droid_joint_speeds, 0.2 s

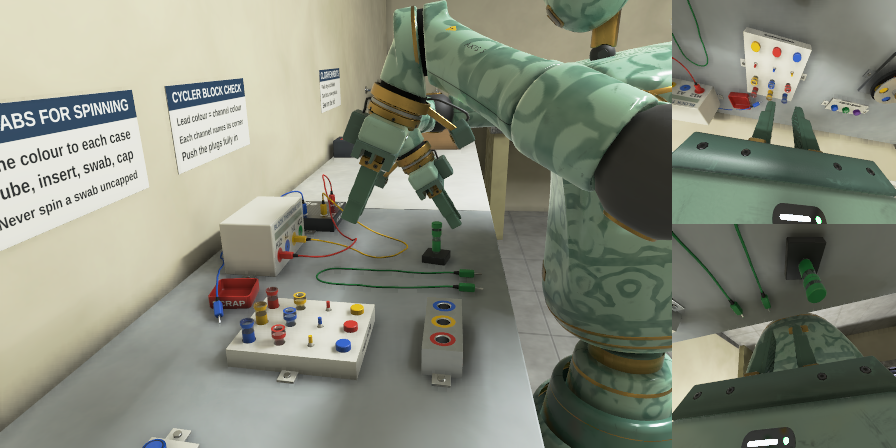R joints 99 2 -88 92 -101 119 46, 326 46 107, -52 -7 -85, 11 -99 2, 25. L joints 145 85 -106 131 130 -115 89, 418 374 221, 40 5 -92, -10 99 1, 25. Torso joints 255. Base. Camera 246 925 397, 32 -89 -32, -94 -32 -5

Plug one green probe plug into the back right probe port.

[-0.40, -0.25, -0.08, -0.12, -0.03, -0.26, 0.32, 0.77, 0.00, 0.00, 0.00, 0.00, 0.00, 0.00, 0.00, 0.77, 0.000, 0.000, 0.000, 0.00]
